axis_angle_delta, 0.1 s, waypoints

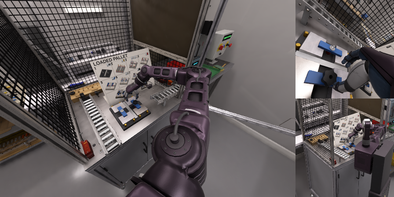R 410 -426 81, 5 5 -100, 69 72 7, 47, tips 13 10 105, 20 69 105, 5 69 106, -8 34 55, -18 33 50. Base. Head -60 43. Camera 91 -75 516, 36 -63 -68, -87 -50 0

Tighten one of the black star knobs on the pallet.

position: -2.2 -0.2 -0.6; rotation: -0.21 0.21 0.96 13.3; gripper: 4.0; thumb: 0.0 0.5 0.0; index: 0.0 -0.3 0.0; middle: 0.0 -0.5 -0.1; ring: 0.0 0.0 -0.1; little: 0.0 0.0 -0.1
base: 0.0 0.0 0.0
head: 0.4 0.0
